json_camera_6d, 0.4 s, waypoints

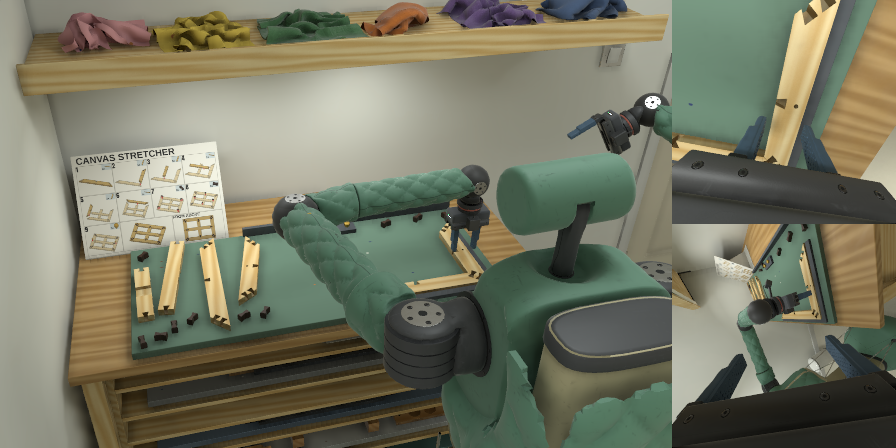R 648 -190 1776, -85 52 12, 50 71 49, 110. L 363 60 1905, -1 84 55, 97 -13 22, 49. Base. Camera 1168, 0 -84 -55
{"right": {"position": [0.648, -0.190, 1.776], "rotation": [-0.175, -0.476, 0.862, 0.503, 0.709, 0.494], "gripper": 0.110}, "left": {"position": [0.363, 0.060, 1.905], "rotation": [-0.253, -0.530, 0.809, 0.967, -0.127, 0.220], "gripper": 0.049}, "base": [0.000, 0.000, 0.000]}

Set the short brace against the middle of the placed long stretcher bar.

{"right": {"position": [0.647, -0.190, 1.776], "rotation": [-0.175, -0.476, 0.862, 0.503, 0.709, 0.494], "gripper": 0.110}, "left": {"position": [0.271, 0.050, 1.874], "rotation": [-0.253, -0.529, 0.810, 0.967, -0.127, 0.220], "gripper": 0.049}, "base": [0.000, 0.000, 0.000]}
